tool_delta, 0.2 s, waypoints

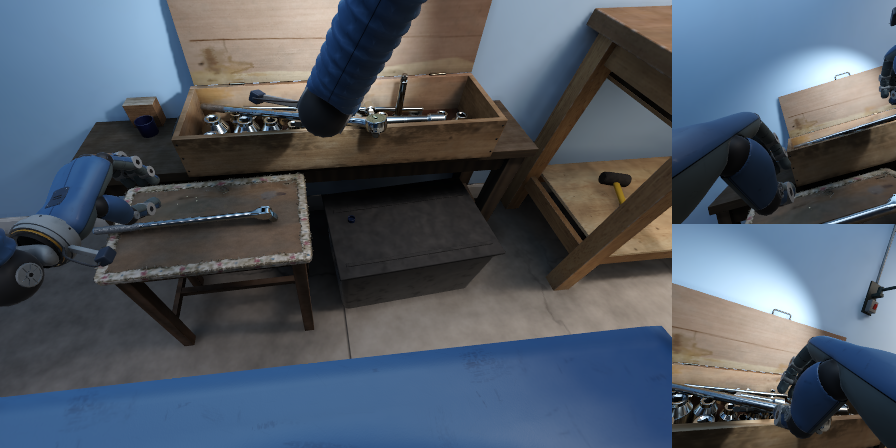R -31 432 723, -14 83 54, 35 -47 81, 25, tips 27 51 196, 37 101 198, 7 105 199, -22 108 194. L -424 517 509, 19 75 63, 23 59 -77, 28, tips 27 -49 196, 37 -101 199, 7 -104 199, -22 -107 194. Camera 1240, 0 78 63, 100 0 0

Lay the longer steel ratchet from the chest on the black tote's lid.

R552516544495475491515t499491502i500507501m500503501r500500500 L512529526496480510508t499505501i500495501m500499500r500501500
